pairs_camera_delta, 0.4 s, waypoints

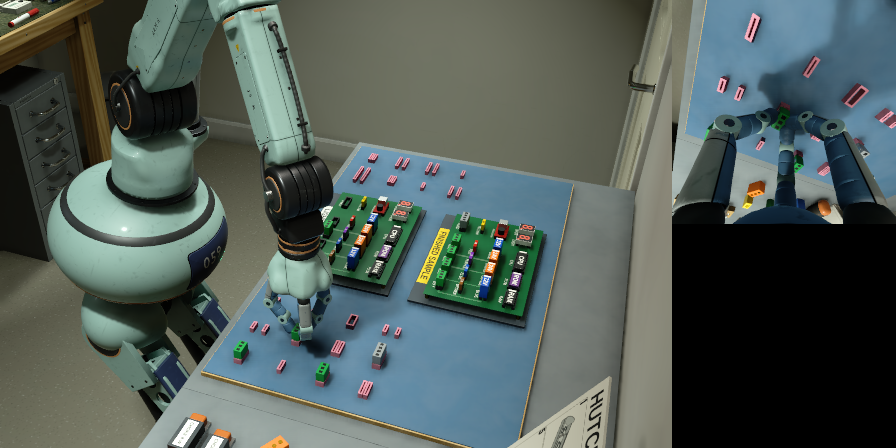R -53 157 1165, -1 82 57, 94 20 -28, 6, tips 0 -16 146, 5 7 143, -5 7 143. Base. Camera 1684, 1 -83 -56

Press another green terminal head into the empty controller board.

position x=+0 y=-33 z=-5 rotation rx=-0.5 ry=+0.0 rz=+0.1 grip=+34 thumb thumb_x=+0 thumb_y=+35 thumb_z=-26 index index_x=-32 index_y=-23 index_z=-37 middle middle_x=+32 middle_y=-23 middle_z=-37 | base forward=+0 left=+1 turn_left=+0.0
